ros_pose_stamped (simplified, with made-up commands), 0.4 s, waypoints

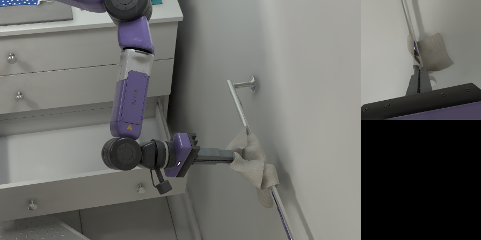R 350 -704 1142, 68 -69 -26, -18 19 -97, 2. Camera -414 -937 2180, 58 28 -76, 52 -85 9
pose: {position: {x: 0.3504, y: -0.7035, z: 1.1416}, orientation: {x: -0.301, y: 0.734, z: -0.562, w: 0.233}}
gripper: {position: 0.0023}

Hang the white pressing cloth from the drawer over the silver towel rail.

pose: {position: {x: 0.3605, y: -0.7138, z: 1.0831}, orientation: {x: -0.291, y: 0.712, z: -0.591, w: 0.243}}
gripper: {position: 0.0000}
